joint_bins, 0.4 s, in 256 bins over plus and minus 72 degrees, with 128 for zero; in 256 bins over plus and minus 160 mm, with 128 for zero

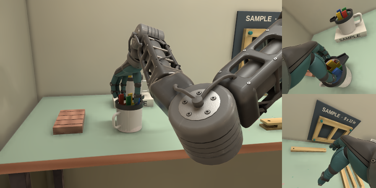R joints 113 11 -88 93 -105 91 -87, 518 85 355, 4 11 -99, 99 -17 2, 96, tips 15 -12 123, 21 106 124, 4 106 125, -13 107 122. L joints -46 36 65 122 44 -78 29, 253 671 107, -1 0 -100, -64 -77 0, 60, tips 14 -11 124, 21 -84 126, 4 -88 125, -12 -91 121. Torso joints 413. Base. Camera -479 508 338, 95 16 -28, 17 -99 1

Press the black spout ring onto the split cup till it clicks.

128 127 128 127 128 128 128 255 128 128 128 128 128 128 128 128 128 128 128 128 128 130 132 128 130 124 128 204 128 151 129 129 116 128 128 121 129 128 125 128 128 128 128 128
